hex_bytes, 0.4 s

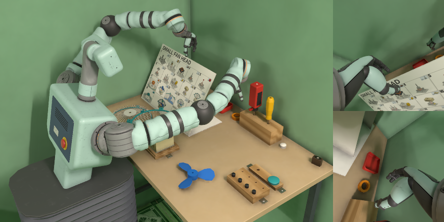R 283 867 1473, 25 97 -2, -8 4 100, 63, tips 13 2 104, 20 77 105, 6 77 105. L 72 693 1567, 0 100 0, -61 0 -79, 28, tips 13 -11 104, 12 -68 105, 5 -37 62. Base. Camera 1006, -3 54 84, 100 5 0

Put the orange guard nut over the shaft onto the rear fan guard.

8DA8FBB827C880388A39A800800800800800800800800800805800801800800800A56800800800800800800800800800800800800
